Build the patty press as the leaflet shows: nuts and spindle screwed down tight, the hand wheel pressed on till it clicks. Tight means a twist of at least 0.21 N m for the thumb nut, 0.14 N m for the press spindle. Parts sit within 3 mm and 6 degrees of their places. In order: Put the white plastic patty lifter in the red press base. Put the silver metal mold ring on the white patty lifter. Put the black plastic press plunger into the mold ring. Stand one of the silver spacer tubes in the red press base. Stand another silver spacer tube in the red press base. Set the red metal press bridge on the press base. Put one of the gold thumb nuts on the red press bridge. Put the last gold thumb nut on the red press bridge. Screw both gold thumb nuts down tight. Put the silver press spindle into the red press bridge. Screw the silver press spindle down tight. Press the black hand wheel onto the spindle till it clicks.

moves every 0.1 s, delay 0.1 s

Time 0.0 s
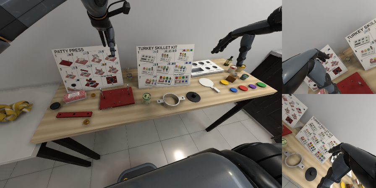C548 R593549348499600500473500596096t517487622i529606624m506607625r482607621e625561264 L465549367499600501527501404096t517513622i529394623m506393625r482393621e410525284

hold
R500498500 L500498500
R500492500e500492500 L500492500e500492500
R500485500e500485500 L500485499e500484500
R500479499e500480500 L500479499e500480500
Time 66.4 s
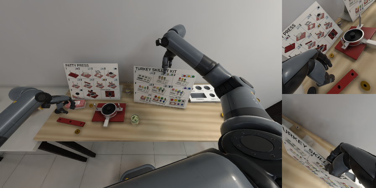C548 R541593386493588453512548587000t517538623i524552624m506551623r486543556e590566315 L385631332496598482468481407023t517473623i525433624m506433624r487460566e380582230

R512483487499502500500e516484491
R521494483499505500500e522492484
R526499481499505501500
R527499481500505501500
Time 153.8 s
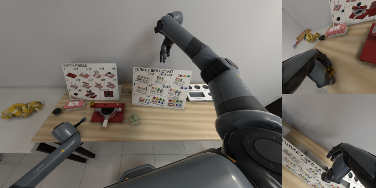C548 R540584403497587451506549587050t517513624i527580625m506580624r487541566e573553325 L394658306501600500587499451031t517477624i526430625m506430625r487460567e389596208

Lt500496500i500504500m500505500
L500500500t500496500i500505500m500505500
Lt500500499i500501500m500501500
Lt500494499i500502500m500502499r500500499
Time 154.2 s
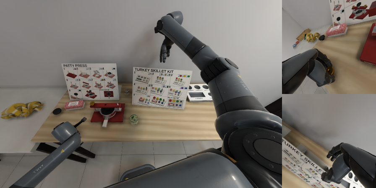C548 R540584403497587451506549587050t517513624i527580625m506580624r487541566e573553325 L394658306501600500587499451024t517475624i525434625m506434625r487460567e389596208

Lt501488497i500504499m500505498r500500497
Lt502483496i499507498m500507497
L500497500t502485496r500500497
L501482501t501485496i499509498m500508497r500500497
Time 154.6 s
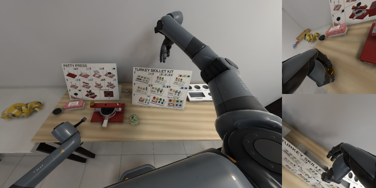C548 R540584403497587451506549587050t517513624i527580625m506580624r487541566e573553325 L394658306501600500587499451022t517473623i525434625m506435625r487460564e389596208

L504465503500502500500r500500497e492488502
L514453508500508500500m500508497r500500497e489484506
L524448513500514501500t502485496r500500497e490486512
L534451519500519501500e492491520
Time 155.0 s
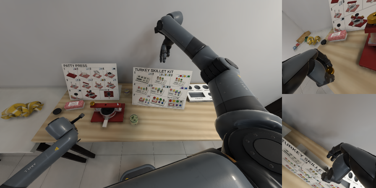C548 R540584403497587451506549587050t517513624i527580625m506580624r487541566e574553325 L397646308501600500585499447021t516473623i525435625m506435624r487460561e386592209

L541458523500523500500r500499498e495496527
L547465527500526500500e497499532
L550471528500528500500e500501537
L552477529500529499500r500499499e503502539
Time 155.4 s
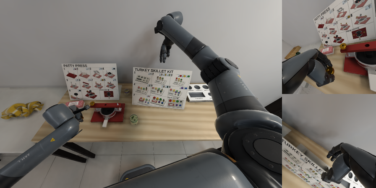C548 R540584403497587451506549587050t517513624i527580625m506580624r487541566e574553325 L413627318500600500562500422021t516473623i525435625m506435624r487459558e383589220

L554481530500530499500e506502541
L555486531501530499500
L555492531501530499500
L555499531501531499500
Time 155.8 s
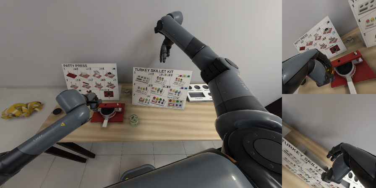C548 R540584403497587451506549587050t517513624i527580625m506580624r487541566e574553325 L437618331500600499522499403021t516473623i525435625m506435624r487458557e386590239

L553506530501530499500
L540514522501522499500
L524518513501513499500
L510513506
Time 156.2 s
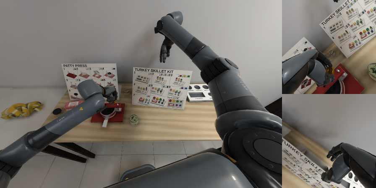C548 R540584403497587451506549587050t517513624i527580625m506580624r487541566e573553324 L458621343499600499481499402021t516473623i525435625m506435624r487458557e393591254

L502505501500501499500
hold
hold
hold
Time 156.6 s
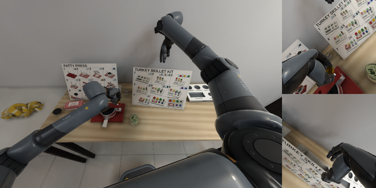C548 R540584403497587451506549587050t517513624i527580625m506580624r487541566e574553325 L461624345500600499476499403021t516473623i525435625m506435624r487458557e395592256

hold
L499500500
L498500500
L498501500
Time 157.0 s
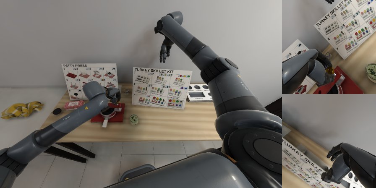C548 R540584403497587451506549587050t517513624i527580625m506580624r487541566e573553324 L460624345500600499476499403021t516473623i525435625m506435624r487458557e394592255

L499503500
L500505500
L500505500t503485496i499508497r500499499
L500504500
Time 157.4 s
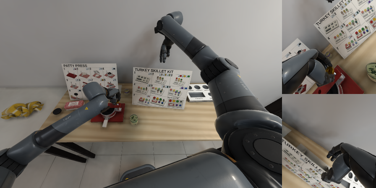C548 R540584403497587451506549587050t517513624i527580625m506580624r487541566e573553324 L460626345500600499476499403021t516473623i525435625m506435624r487458557e394593255

L500504500
L500505499
L500505499
L500505500
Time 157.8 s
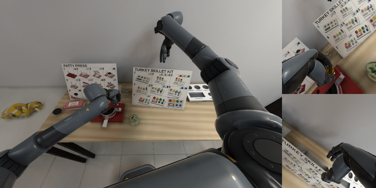C548 R540584403497587451506549587050t517513624i527580625m506580624r487541566e574553324 L460628345500600499476499403021t517473623i525435624m506436624r486457556e395594254

L500505500
L500505500
L500505500
L500504499
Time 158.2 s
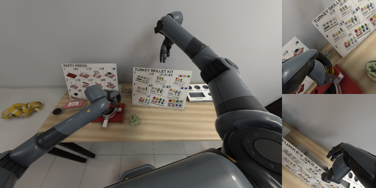C548 R540584403497587451506549587050t517513624i527580625m506580624r487541566e573553324 L460630345500600499476499403021t517473623i525435624m506436624r486457556e395594254

hold
L500501500
hold
hold
L500500500
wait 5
Lt500492498i500504499m500503499
Lt500499500i500501500m500501500
Lt500501500i500499500m500499500
Lt500501500i500498500m500498500
Lt500502500i500498500m500498500
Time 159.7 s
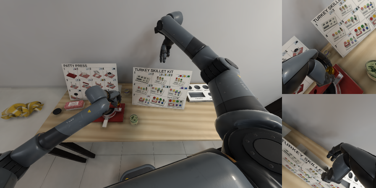C548 R540584403497587451506549587050t517513624i527580625m506580624r487541566e573553325 L460631345500600499476499403024t517475623i525433625m506434625r486457556e395595254

Lt500502500i500497500m500497500
Lt500504500i500497500m500497500
Lt500502500m500496500r500501502
Li500498500r500501505
Lm500498500r500501505
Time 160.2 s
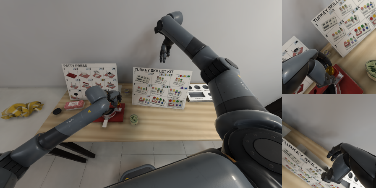C548 R540584403497587451506549587050t517513624i527580625m506580624r487541566e573553324 L460631345500600499476499403031t517478623i526429625m506430624r486457556e395595254

Lt500501500m500499500r500501505
Lr500501505
Lr500501505
hold
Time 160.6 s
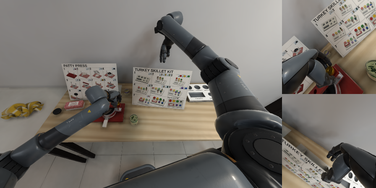C548 R540584403497587451506549587050t517513624i527580625m506580624r487541566e573553325 L460631345500600499476499403033t517478623i526428625m506428625r487459564e395595254

hold
R491500493502492500500t500502500 Lt500505500i500495500m500495500
R481500486503482500500t500508500i500497500m500497500r500500499
R474499481504476500500t500503500i500498500m500498500r500500501
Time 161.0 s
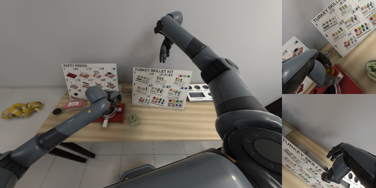C548 R538584402499588452501548588050t517514624i527580625m506580624r487541566e574554324 L460631345500600499476499403035t517479623i526427625m506427625r487459566e395595254

R470499477505472501500t500505500i500497500m500498500r500499500
R468501476505470502500t500498500r500500501
R468502476505470502500
R468502476505470503500t500498500
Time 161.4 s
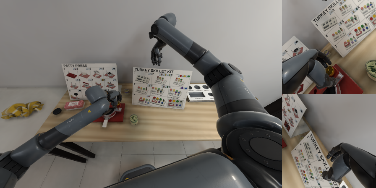C548 R526584394516591462465541584043t517519624i526578625m506578624r487540567e579558322 L460631345500600499476499403043t517483623i526423625m506423625r487459566e395595254

R468503476504470504500
R469503476503469504500
R469504476503470504500e498506500
R469505476502470505500e498504500
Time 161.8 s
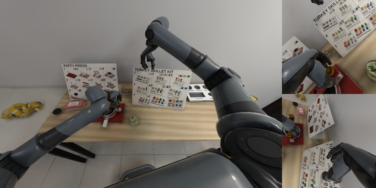C548 R513586384526594479428533561044t517517624i526577625m506578624r487540567e579562322 L460631345500600499476499403043t517483623i526423625m506423625r487459566e395595254

R470506476502470506500e495507501
R470507477501470506500
R471507477501470506500
R471508477500470506500
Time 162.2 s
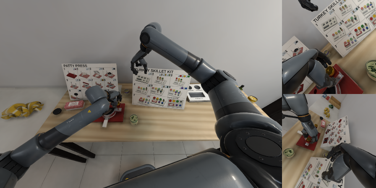C548 R499588374524597494406524523044t517517624i526577625m506578624r487541567e577565322 L460631345500600499476499403043t517483623i526423625m506423625r487459566e395595254

R470510477500470505500 L499497499
R470511478499470505500 L498483499500499500500
R470512478498470506500 L493469500500496500500
R471515478498470506500 L474467500500487500500
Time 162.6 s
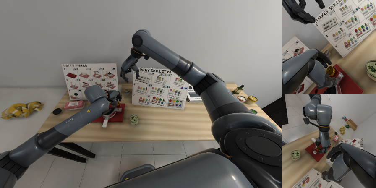C548 R486593364516599504404516478044t517517624i526577625m506578624r487541567e570569323 L459628345500600500477500403043t517483623i526423625m506423625r487459566e395594254

R471519478497470505500 L455472499500477500500
R470523478497470504500 L446483498500472500500
R470528479497470504500 L442493499499470500500
R472538481496472504500 L441503499499469500500
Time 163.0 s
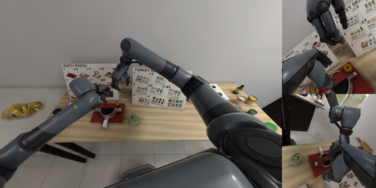C548 R471602353505600504427506432044t517517624i526577625m506578624r487541567e554574324 L440616345501600500512500401043t517483623i526423625m506423625r487459566e389590249

R476545484496476503500 L444511499500470501500e494499486
R485542489498485502500 L459517500500477501500
R494532495499493501500 L475519500500486501500
R499518498 L489514499
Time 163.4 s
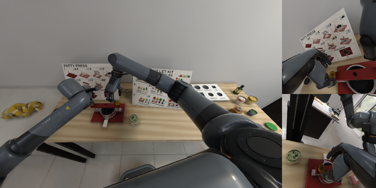C548 R462619347500600500449500414044t517517624i526577625m506578624r487541567e545578322 L421620344500600500546500411043t517483623i526423625m506423625r487459566e388591244

hold
hold
hold
R499503500t500503500i500497500m500498500 L501504501t500496500i500503500m500503500
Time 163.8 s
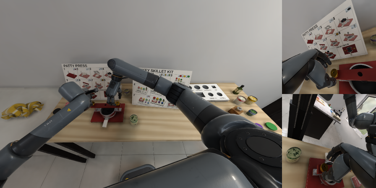C548 R461623346500600500451500413044t517517624i526577625m506578624r487541567e543580321 L417623344500600500551500414043t517483623i526423625m506423625r487459566e388592243

R498507500i500499500m500499500 L501507501i500502500m500502500
R499511500t501513498i500494499m500494499r500500498 L501511501t500488499i500505500m500505499r500500498
R500513500t500502500i500498500m500497500r500500499 L501513500t500498500i500501500m500501500r500501500
R500513499t500508499i500495500m500496500r500500499 L501512500500499500500t500492499i500505499m500505499r500500499
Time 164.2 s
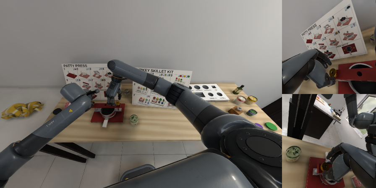C548 R461627346500600500451500413033t517524623i526573624m506574624r487541566e542581321 L418627344500600500551500414032t517476623i526427625m506427624r487459566e389593243

R500510500t499496501i500500501m500500501r500500501 L500510500t500504500i500499500m500500501r500500501
R500505500 Li500499500r500500501
Rt500495500 Lt500506501
Rt500498500 Lt500503501m500499500
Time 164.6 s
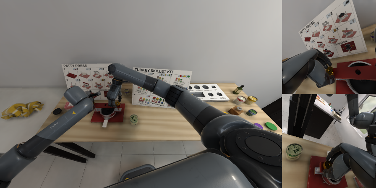C548 R461631346500600500451500413034t516522624i526572625m506573625r487541567e542582320 L418630344500600500551500414034t517478623i526427624m506428625r487460566e389594242

Lt500501500
Rt500503500i500496500m500497500 Lt500496500i500502500m500504500
Rt500505500i499493500m500495500 Lt500494500i500504500m500506500
Rt500505500m500495500
Rt500504500i500495500m500495500 Lt500496500i500504500m500505500
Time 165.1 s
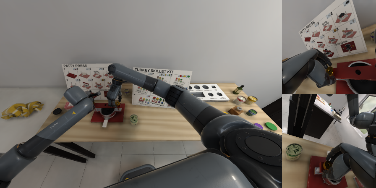C548 R461631346500600500451500413030t517523623i526569625m506571625r487541567e542582320 L418630345500600500551500414031t517477624i526429624m506430625r487460567e389594242

Rt500501500m500495500 Lt500496500i500504500
Rt501508498i499493498m500496498r500500499 Lt500501500i500504500m500501500
Rt502516496i499490497m500494497r500500497 Lt500499500i500499500m500502499
Rt502518495i499489497 Lt501488497i500504499m500507497r500500499
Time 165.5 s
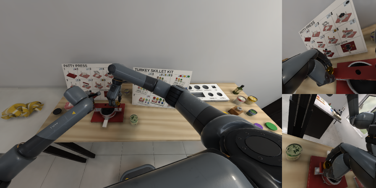C548 R461631346500600500451500413023t517526623i525565625m506565624r487541566e542582320 L418630345500600500551500414025t517475624i525433625m506434625r487460567e389594242

Ri499489497m500494498r500500497 Lt502477493i499509497m500512495r500500497
Rt501515496r500500497 Li499510497
Rt501514497i499490497m500495499r500500497 Lr500500497
Rt501513497m500496499r500500497 Lm500511496r500500497
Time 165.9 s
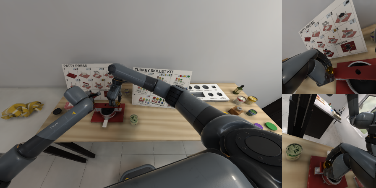C548 R461631346500600500451500413021t517527623i525565625m506564624r487541562e542582320 L418630344500600500551500414021t517472623i525434624m506435624r487460564e389594242

Rt501512497r500500497 Lr500500497
Ri499491498m500497499 Lt502481494r500500497
Rt501511498i499492498r500501497 Li499508498m500510496r500500497
Rt501510498 Lt502482494
